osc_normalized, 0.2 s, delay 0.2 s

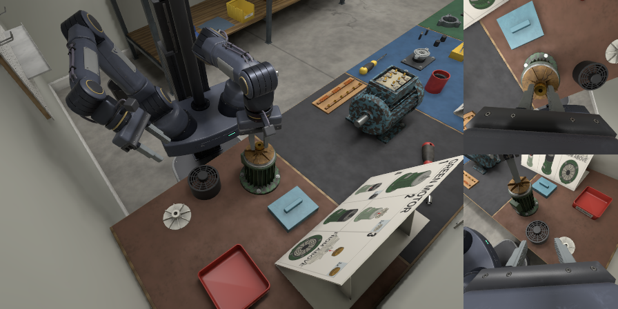R 419 -240 210, 36 51 -78, 82 -58 0, 56. L 510 16 172, -1 0 -100, -31 -95 0, 27. Base. Camera 976 -234 795, -59 21 -78, 43 90 -9

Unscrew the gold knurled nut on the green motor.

[0.000, 0.000, 0.000, 0.000, 0.000, 0.000, -0.01, 0.004, 0.002, -0.002, -0.009, -0.008, -0.653, 0.28, 0.000, 0.000, 0.000]
